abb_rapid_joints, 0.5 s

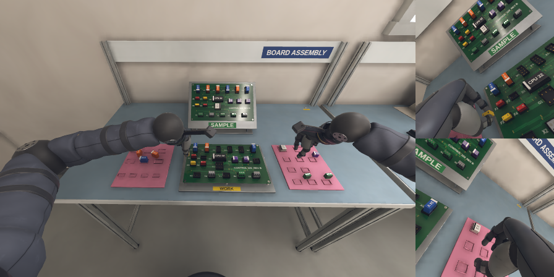R joints 74 60 -72 110 56 -72 51, 570 -276 92, -1 0 -100, 100 -2 -1, 15, tips 15 26 124, 15 68 126, 7 44 74, -10 40 66, -22 38 58. L joints 73 43 -73 122 46 -95 78, 512 139 92, 0 0 -100, -99 -11 0, 0, tips 15 -37 124, 16 -54 126, 6 -45 63, -10 -43 56, -22 -42 51. Torso joints 662. Base. Camera 133 11 517, 73 10 -67, 13 -99 0
T_ROB_R: MoveAbsJ [73.9,60.5,-72.0,109.6,55.9,-72.3,51.4], vmax, fine, tool0;
T_ROB_R: g_MoveTo 14.5;
T_ROB_R: Set_thumb [15.3,26.2,124.3];
T_ROB_R: Set_index [15.3,68.0,125.8];
T_ROB_R: Set_middle [6.7,43.5,73.9];
T_ROB_R: Set_ring [-10.1,40.5,65.5];
T_ROB_R: Set_little [-21.7,38.4,58.4];
T_ROB_L: MoveAbsJ [73.3,42.6,-73.1,121.7,45.6,-94.7,78.0], vmax, fine, tool0;
T_ROB_L: g_MoveTo 0.0;
T_ROB_L: Set_thumb [14.6,-36.6,123.9];
T_ROB_L: Set_index [16.1,-54.3,125.9];
T_ROB_L: Set_middle [6.3,-44.7,63.1];
T_ROB_L: Set_ring [-9.8,-42.7,55.7];
T_ROB_L: Set_little [-22.1,-42.2,50.7];
Set_torso [661.9];
Set_base [0.0,0.0,0.0];

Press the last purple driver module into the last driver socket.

T_ROB_R: MoveAbsJ [74.1,61.7,-72.4,88.6,62.4,-61.5,34.8], vmax, fine, tool0;
T_ROB_R: g_MoveTo 14.8;
T_ROB_R: Set_thumb [15.5,26.3,124.3];
T_ROB_R: Set_index [15.3,67.8,125.7];
T_ROB_R: Set_middle [6.6,43.6,74.1];
T_ROB_R: Set_ring [-10.3,40.5,65.3];
T_ROB_R: Set_little [-21.5,38.6,59.1];
T_ROB_L: MoveAbsJ [74.3,32.5,-75.6,112.7,42.9,-94.7,79.1], vmax, fine, tool0;
T_ROB_L: g_MoveTo 0.4;
T_ROB_L: Set_thumb [16.5,-47.9,120.5];
T_ROB_L: Set_index [18.1,-40.6,120.7];
T_ROB_L: Set_ring [-9.9,-42.1,56.2];
T_ROB_L: Set_little [-21.8,-42.2,50.7];
